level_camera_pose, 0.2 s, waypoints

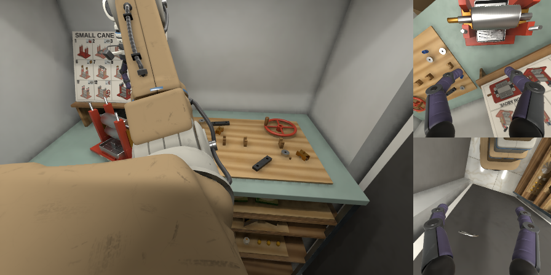R 350 181 -248, 0 100 0, -17 0 99, 126, tips 0 -74 146, 0 74 147. L -248 243 634, -1 100 0, -86 -1 51, 80, tips 0 51 146, 0 -46 147. Base. Head 80 36. Camera 479, 0 59 81, 100 0 0
R587545188500600500483500599126t500500500i500500500 L438561408499600500414499551080t500500500i500500500 B500500500 E500500

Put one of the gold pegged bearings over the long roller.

L449563415500600500414500551063t500492500i500512500
